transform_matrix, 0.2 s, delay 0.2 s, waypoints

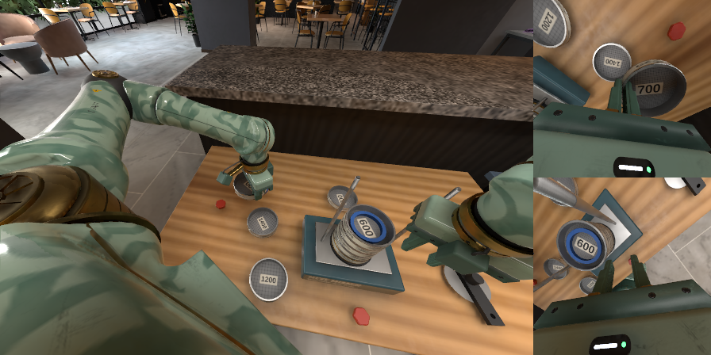R 419 -86 256, 17 1 -99, 0 -100 -1, 30. L 382 276 147, 1 0 -100, 41 91 1, 4. Base. Camera 158 51 575, 51 43 -74, 64 -77 0
right matrix: 0.986 0.004 0.165 0.419 0.003 -1.000 0.006 -0.086 0.165 -0.005 -0.986 0.256; gripper: 0.030
left matrix: -0.913 0.407 0.009 0.382 0.407 0.913 0.002 0.276 -0.008 0.005 -1.000 0.147; gripper: 0.004
base: 0.000 0.000 0.000

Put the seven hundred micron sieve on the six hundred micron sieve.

right matrix: 0.949 -0.298 0.100 0.401 -0.296 -0.955 -0.029 -0.161 0.104 -0.002 -0.995 0.241
left matrix: -0.911 0.412 0.008 0.354 0.412 0.911 -0.001 0.190 -0.007 0.002 -1.000 0.195; gripper: 0.000
